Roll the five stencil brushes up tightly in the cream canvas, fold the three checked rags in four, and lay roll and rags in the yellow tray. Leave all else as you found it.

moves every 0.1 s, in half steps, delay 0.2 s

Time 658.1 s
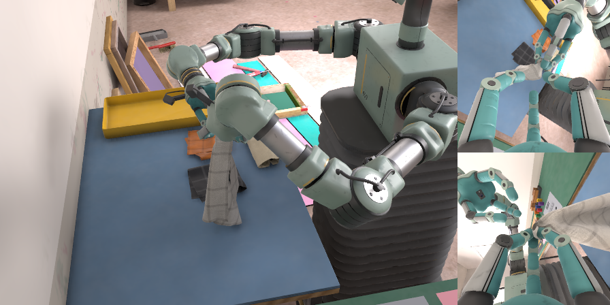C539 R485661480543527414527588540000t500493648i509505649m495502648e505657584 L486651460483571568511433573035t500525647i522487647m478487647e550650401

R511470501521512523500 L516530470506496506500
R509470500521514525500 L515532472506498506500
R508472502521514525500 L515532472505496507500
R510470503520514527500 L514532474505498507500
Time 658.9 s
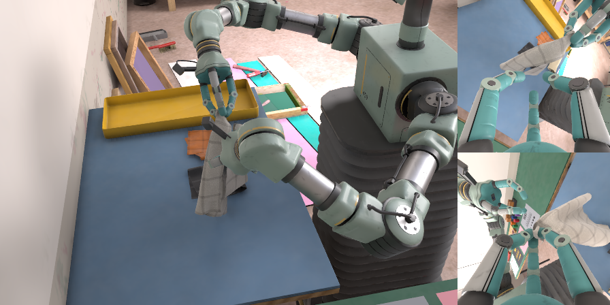C539 R486652480517557420510580559000t500493648i509505649m495502648e509633589 L491662448474565572514429569035t500525647i522487647m478487647e563662391

R510468499524514522500 L518560487504496509500
R510466499525512521500e537422466 L520564493506496510500
R513466498527512522500 L519568494506496510500
R511466497527512522500 L521570495506496510500
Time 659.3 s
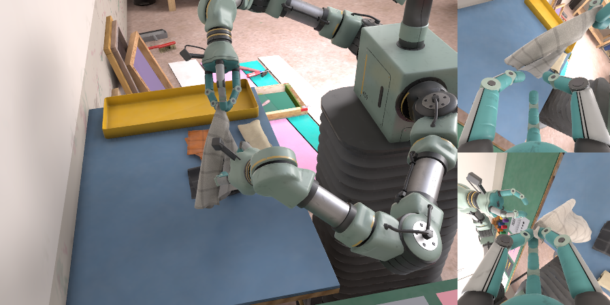C539 R487648479501569427505572569000t500493647i508506649m495502648e513620586 L493670444469560574516427566035t500525647i522487647m478487647e572669388

R511466497527512522500 L521570495505496512500
R510466499526512519500 L520570497505494512500
R510470499523512517500 L517562498504494509500
R507474499519510515500 L514552499505496507500
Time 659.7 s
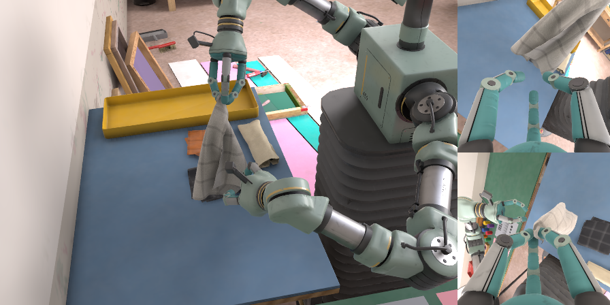C539 R488642478487579440501560580000t500493647i508506649m495502648e521606579 L496683442464555575520426564035t500525647i522487647m478487647e582677385

R507480499514508512500 L513538498503498506500
R506486501510506510500 L509528500
R504490502 L506514501
hold
